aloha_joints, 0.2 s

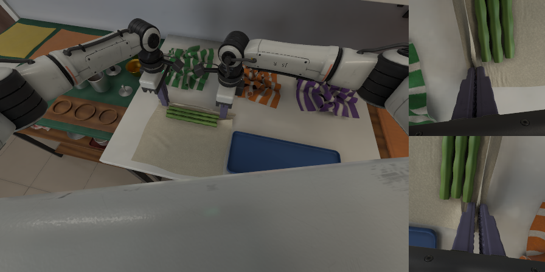R joints 71 26 -88 84 -107 82 -11, 496 -115 805, 1 -1 -100, 94 -33 1, 7. L joints 73 13 -85 57 75 -81 -65, 572 97 805, 1 0 -100, -94 33 -1, 2. Torso joints 377. Base. Head -6 62. Camera 134 -7 1326, 47 -5 -88, -10 -99 0
[1.270, 0.226, -1.484, 0.995, 1.308, -1.416, -1.131, 0.02, 1.246, 0.449, -1.535, 1.463, -1.864, 1.435, -0.201, 0.06, 0.377, 0.000, 0.000, 0.000, -0.104, 1.083]

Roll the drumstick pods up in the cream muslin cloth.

[1.272, 0.272, -1.480, 1.083, 1.291, -1.405, -1.089, 0.03, 1.256, 0.460, -1.542, 1.514, -1.893, 1.442, -0.153, 0.06, 0.377, 0.000, 0.000, 0.000, -0.103, 1.081]
